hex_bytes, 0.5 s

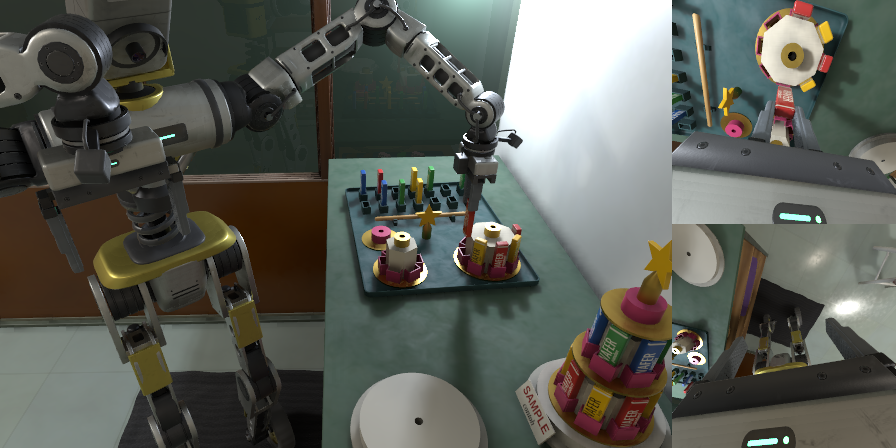R -244 305 438, 0 100 0, -82 0 -57, 110. L 286 528 884, 0 100 0, 7 0 -100, 26. Base. Camera 1525, -1 55 84, 100 2 0

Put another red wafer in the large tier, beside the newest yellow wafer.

8008008008008008000008177FDAE2817811801C95800800800
